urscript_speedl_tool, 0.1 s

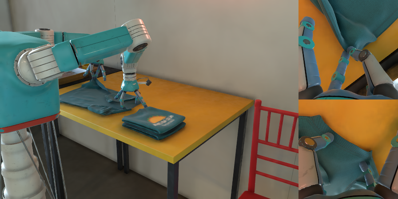R -93 521 1303, 0 100 0, -64 0 -77, 71, tips 0 -42 123, 96 0 108, 0 42 123, -96 0 109. L -316 481 1630, -15 96 -22, -53 -26 -80, 0, tips 0 6 125, 76 0 122, 0 -5 127, -81 0 120. Base. Camera 534, 0 36 93, 100 1 0

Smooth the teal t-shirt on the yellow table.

speedl(in_tool([0.000, 0.000, 0.000, 0.02, -0.05, 0.00]), a=5) # right
rq_move(108) # right
set_thumb([0.000, 0.000, 0.000]) # right
set_index([0.000, 0.000, 0.000]) # right
set_middle([0.000, 0.000, 0.000]) # right
set_ring([0.000, 0.000, 0.000]) # right
speedl(in_tool([0.000, 0.000, 0.000, 0.00, 0.00, 0.00]), a=5) # left
rq_move(255) # left
set_thumb([0.000, 0.000, 0.000]) # left
set_index([0.000, 0.000, 0.000]) # left
set_middle([0.000, 0.000, 0.000]) # left
set_ring([0.000, 0.000, 0.000]) # left
set_base([0.000, 0.000, 0.00])
